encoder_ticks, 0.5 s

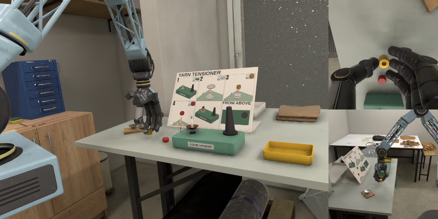R joints -2 36 23 108 -20 40 24, 656 212 57, 0 0 -100, 98 21 0, 20, tips 0 -21 175, 30 18 177, 0 23 179, -30 17 177. Torso joints 497. Camera 43 -577 321, 66 73 -19, 72 -68 -10
2027,2453,2308,3279,1815,2504,2326,20,0,-21,175,30,18,177,0,23,179,-30,17,177,497

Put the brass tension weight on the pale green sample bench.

2016,2474,2293,3286,1802,2471,2336,6,0,-16,174,30,18,177,0,14,176,-30,16,177,497
